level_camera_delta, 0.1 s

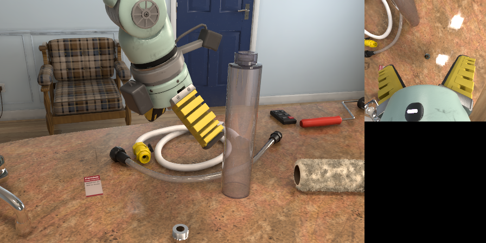R 3 204 473, 31 92 24, 64 -1 -77, 87. Camera 403, 0 38 93, 100 -1 0

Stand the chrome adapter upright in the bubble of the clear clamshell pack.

R500519500500500500501
